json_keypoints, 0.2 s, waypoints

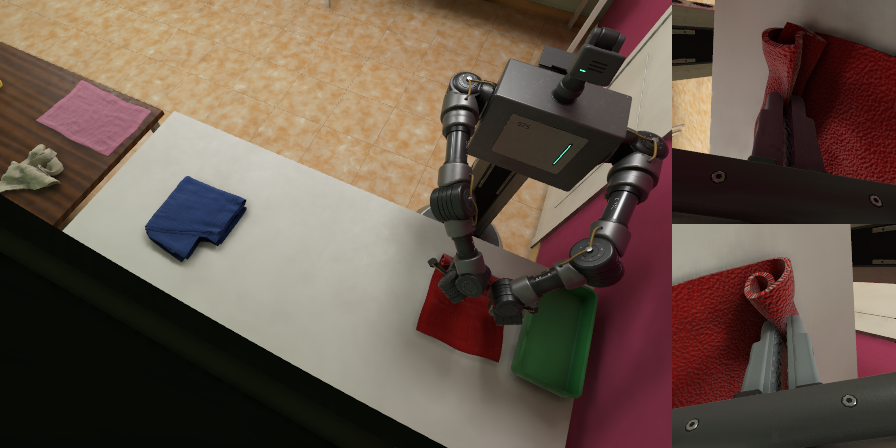R 436 -48 37, -69 0 -72, -72 0 69, 7. L 440 117 36, -69 0 -72, 72 0 -69, 4. Base. Camera 1048 -227 1272, -41 -20 -89, -45 90 1
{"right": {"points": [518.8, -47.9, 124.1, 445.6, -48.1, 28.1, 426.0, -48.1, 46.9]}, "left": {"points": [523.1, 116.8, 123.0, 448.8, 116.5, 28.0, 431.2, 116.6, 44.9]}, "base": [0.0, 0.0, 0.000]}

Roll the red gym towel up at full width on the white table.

{"right": {"points": [523.1, -47.9, 124.6, 454.0, -48.1, 25.7, 435.4, -48.1, 41.8]}, "left": {"points": [529.2, 116.8, 123.6, 459.0, 116.4, 25.6, 442.4, 116.5, 40.0]}}
